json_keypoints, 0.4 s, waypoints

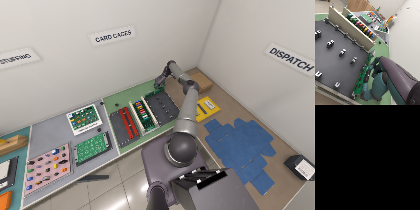R 651 -131 68, 0 2 -100, -15 99 2, 27, tips 16 18 107, 16 76 108, 6 44 74, -10 40 66, -21 39 59. Base. Camera 10 128 824, 52 -19 -84, -34 -94 0
{"arm": {"points": [650.7, -133.8, 187.8, 654.3, -154.4, 67.4, 647.2, -107.9, 68.4], "thumb": [16.1, 17.5, 106.6], "index": [16.1, 75.7, 107.7], "middle": [6.5, 43.6, 73.8], "ring": [-9.7, 40.1, 66.2], "little": [-21.0, 39.0, 59.4]}, "base": [0.0, 0.0, 0.000]}

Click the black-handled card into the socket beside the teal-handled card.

{"arm": {"points": [650.7, -132.6, 184.4, 653.9, -149.9, 64.0, 647.9, -110.2, 64.9], "thumb": [16.9, 20.7, 106.3], "index": [17.0, 70.8, 107.6], "middle": [6.5, 43.6, 73.6], "little": [-21.6, 39.1, 58.9]}, "base": [0.2, 0.1, 0.000]}
